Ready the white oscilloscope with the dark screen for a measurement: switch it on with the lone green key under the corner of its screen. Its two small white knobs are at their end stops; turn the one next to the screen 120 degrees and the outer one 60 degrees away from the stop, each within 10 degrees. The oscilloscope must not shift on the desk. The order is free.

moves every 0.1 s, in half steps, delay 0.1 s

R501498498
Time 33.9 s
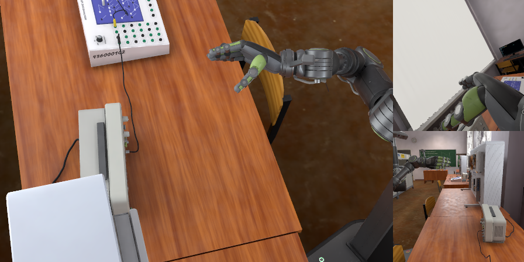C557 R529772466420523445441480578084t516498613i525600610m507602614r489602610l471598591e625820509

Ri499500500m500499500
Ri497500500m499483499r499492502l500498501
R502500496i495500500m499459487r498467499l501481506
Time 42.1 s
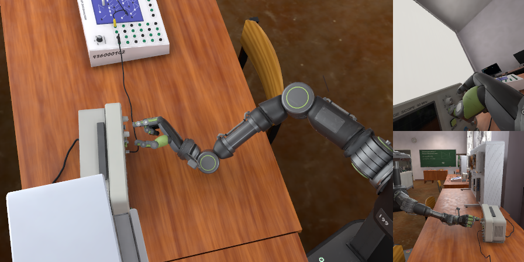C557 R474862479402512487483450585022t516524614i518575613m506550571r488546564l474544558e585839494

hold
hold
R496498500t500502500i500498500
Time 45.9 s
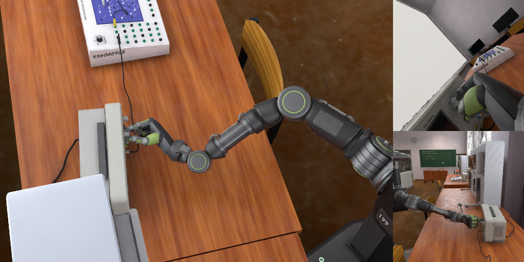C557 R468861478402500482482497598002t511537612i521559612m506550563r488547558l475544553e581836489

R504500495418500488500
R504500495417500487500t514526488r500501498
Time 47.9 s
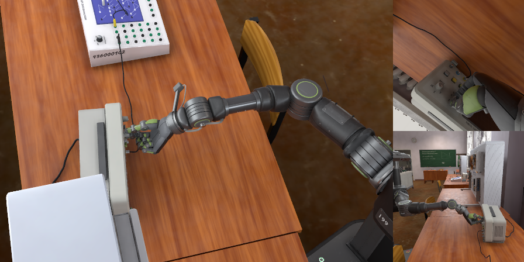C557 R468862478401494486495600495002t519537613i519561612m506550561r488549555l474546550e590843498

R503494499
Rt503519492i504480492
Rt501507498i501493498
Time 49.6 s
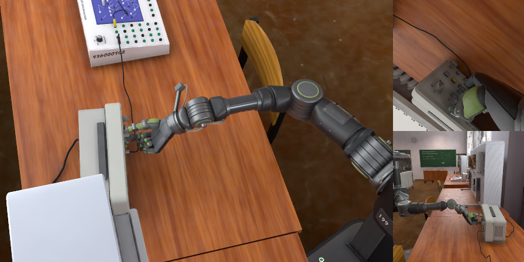C557 R469861478401494486495600496018t516527613i518574613m506550570r488546563l474544558e590844499

R528498511552500506500
R525500519580500511500
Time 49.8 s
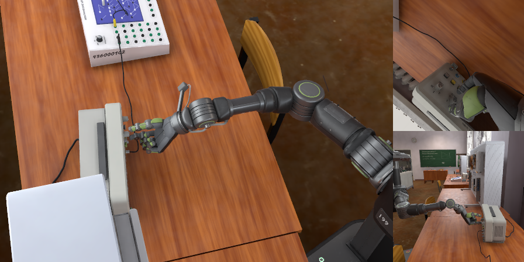C557 R472861479401495486494600506018t516527613i518573613m506550570r488546563l474544558e592846500

R518498525598500514500
R512498529609500514500
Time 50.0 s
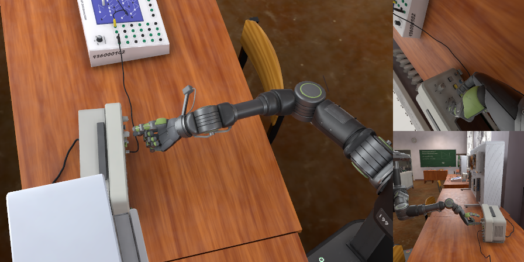C557 R474862481401495484490594533018t516527613i518573613m506550571r488546563l474544558e593849501

R505498530613500514500
R500498532611500515500
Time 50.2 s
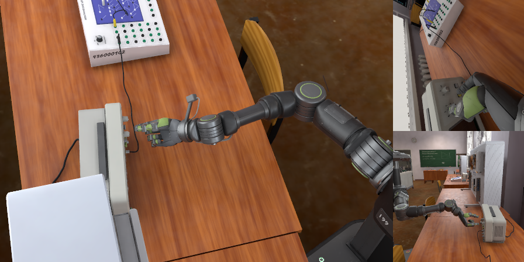C557 R475862484402497482486575564018t516527613i518573613m506550571r488546563l474544558e594849501

R493496532612500516500
R490498528612500516500
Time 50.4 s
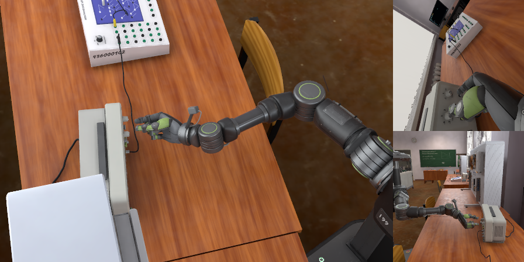C557 R475862487402499481483546587018t516527613i518573613m506550571r488546563l474544558e594849501

R486496523609500514500
R481498514596500514500
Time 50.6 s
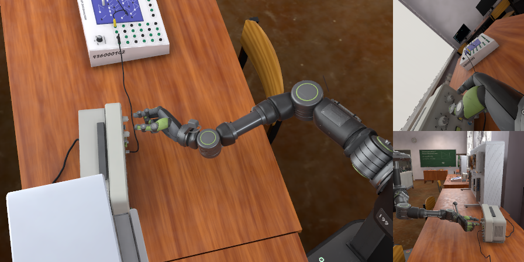C557 R474862490402501481482510598018t516527613i518573613m506550571r488546563l474544558e593847501

R479496509575500512500
R486494503544498508500
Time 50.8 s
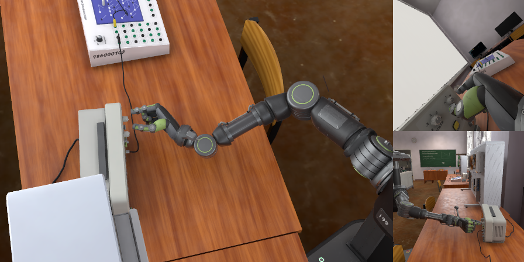C557 R471862491402503482482479596018t516527613i518573613m506550571r488546563l474544558e590845499

R496496500518500503500
hold
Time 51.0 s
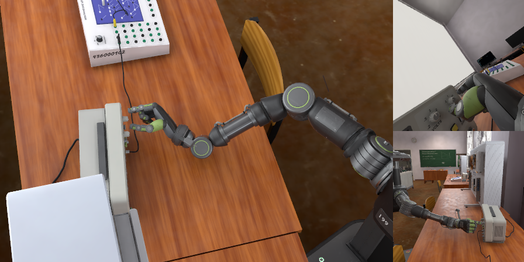C557 R470862491402503481482466592018t516527613i518573613m506550571r488546563l474544558e587843496

hold
hold
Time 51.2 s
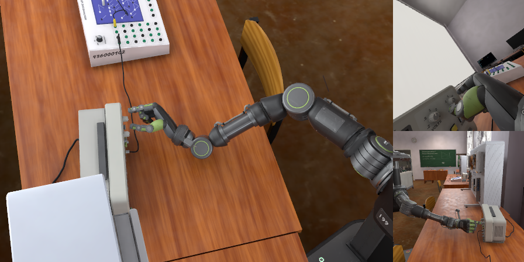C557 R470862492402503482482465592018t516527613i518573613m506550571r488546563l474544558e587842496

R490498498t500501500i500499500
R482498497t501508498i501493499m500500499r500500499l500500499
R481496494t500502500i500498500m500501500r500500501l500499500
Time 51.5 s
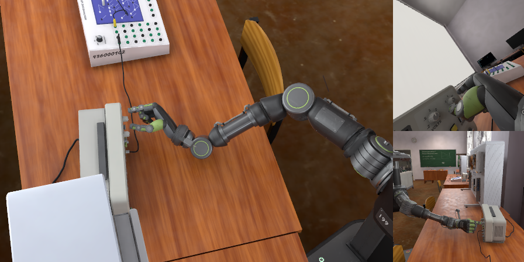C557 R470862492402503482482466592018t516527613i518573613m506550571r488546563l474544558e586842495

R489498495t500506499i500495500m500500499r499500500
R496496498t501512496i502489498m500500498r500500498l500500498
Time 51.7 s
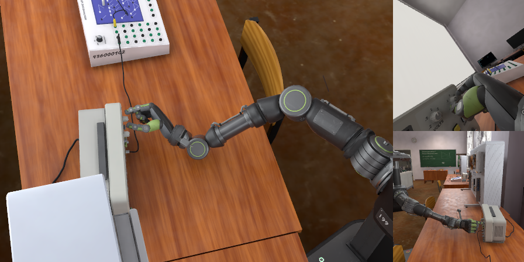C557 R467862491402503482482466592012t517531613i518569613m506550570r488546563l474544558e584840492

Rt500501500i500499500m500500501r500501500l500501500
Rt499495502i499505501m500500501r500500501l500500501
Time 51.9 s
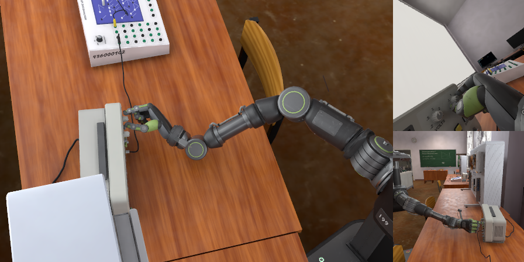C557 R466862491402503482482466592006t517535612i519565613m506550569r488546563l474544557e583840491

Rt499492502i499507501l500500501
Rt500495501i500503500
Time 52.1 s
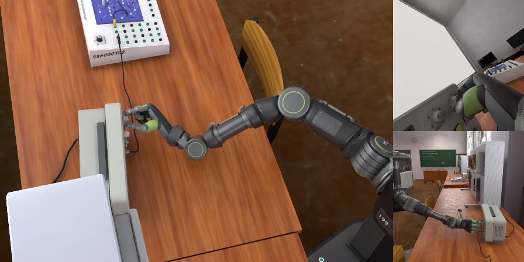C557 R466862491402503482482466592009t516534612i518568613m506550570r488547563l474544558e583840491

Rt500505500i501495499
Ri500496500
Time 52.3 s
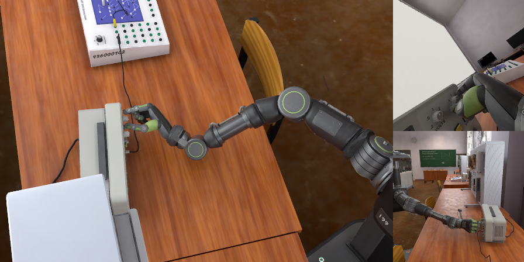C557 R466862491402503482482466592014t516530613i518570613m506550570r488546564l474544558e583840491

Ri500501500
Rt500505500i500499500
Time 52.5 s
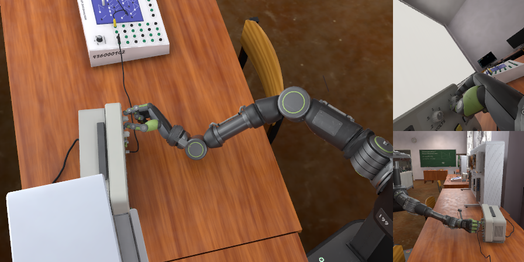C557 R466862491402503482482466592008t516534613i519566613m506550570r488546564l474544558e583840491

Rt500505500
R502498501t500499500i500499500
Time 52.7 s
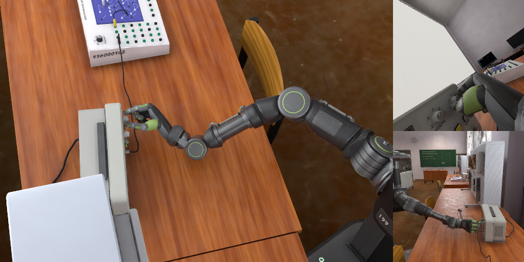C557 R466862491402503482482466592007t516536614i519568613m506550570r488546564l474544558e583840491

Ri500499500
Rt500499499
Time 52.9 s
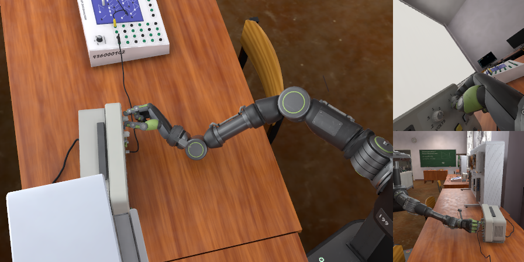C557 R466862491402503482482466592006t516536614i519566613m506550570r488546564l474544558e583840491

Ri500498500
Ri500496500
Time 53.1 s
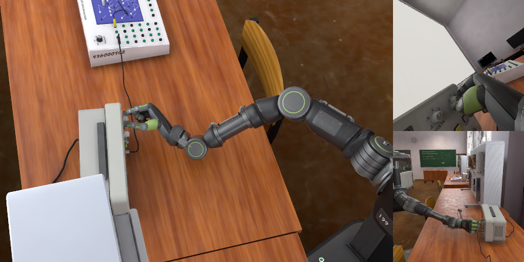C557 R466862491402503482482466592007t516535613i519566613m506550570r488546564l474544558e583840491

R503498499i500496499
hold
Rt501510497i501493499m500500499r500500499
Rt503520492i503484495m500500497r500500497l500500498
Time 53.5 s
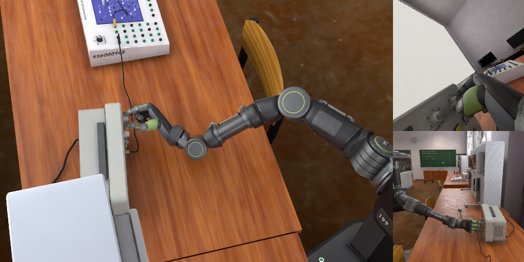C557 R466862491402503482482466592006t516534613i519563612m506550570r488546564l474544558e583840491

Rt504527487i504476491l501500498
R503498499m500500497l501500498
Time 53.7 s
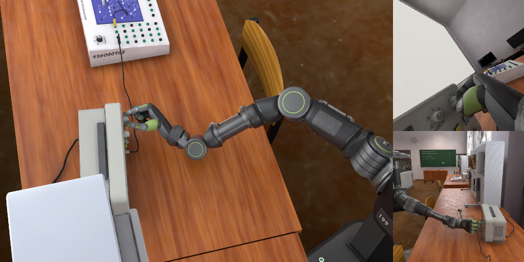C557 R466862491402503482482466592004t516537613i519562612m506550569r488546563l474544557e583840491

R503498499492500499500t504526488m500500497r500500498l501500498
R503498499478500500500i503476490r500500498
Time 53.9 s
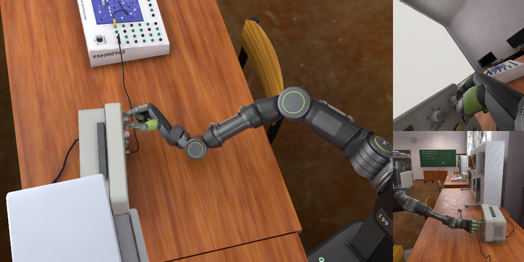C557 R466862491402503482482466592002t516537612i521562612m506550567r488546561l475544556e583840491

R503498499462500497500m500500498r500500498l500500498
R503500499450500495500
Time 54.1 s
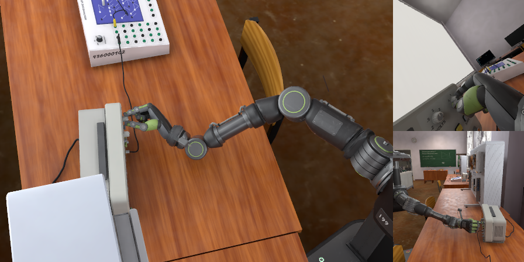C557 R466862491402502482482471594002t515537612i521562612m506550565r488546560l475544555e583840492

R503498499440500493500m500500498r500500498l500500498
R503500499434500492500
